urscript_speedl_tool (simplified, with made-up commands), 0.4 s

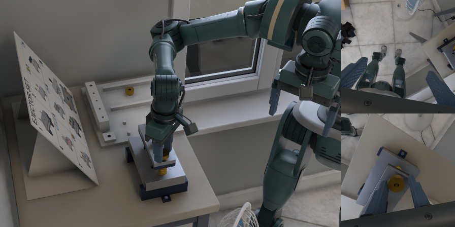R 20 1026 1045, 0 100 -1, -48 -1 -88, 37. L 304 782 909, 0 100 0, -85 0 53, 110. Base. Camera 1171, 3 65 76, 100 -4 0

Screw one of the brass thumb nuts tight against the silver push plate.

right: speedl(in_tool([0.001, 0.002, -0.001, 0.01, 0.00, -2.05]), a=5)
right: rq_move(169)
left: speedl(in_tool([0.000, 0.000, 0.000, 0.00, 0.00, 0.00]), a=5)
left: rq_move(0)
set_base([0.000, 0.000, 0.000])
